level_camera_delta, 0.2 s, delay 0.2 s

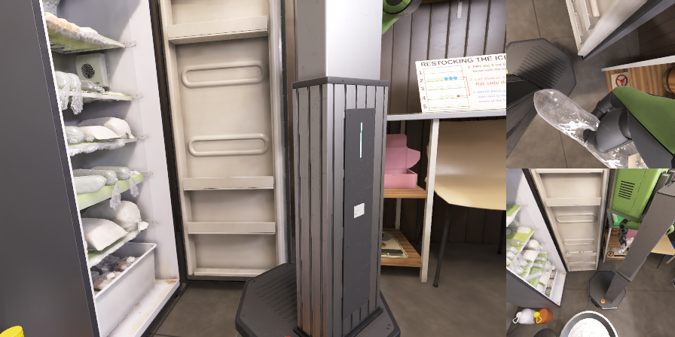R 323 -10 984, 50 64 -58, -25 75 61, 2, tips 19 50 121, 21 67 125, 4 67 124, -12 71 121. Base. Camera 882, -1 19 98, 100 5 0

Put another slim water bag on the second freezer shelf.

R470524443490493513498t499510495i500492498m500498500r500498499 B500500500
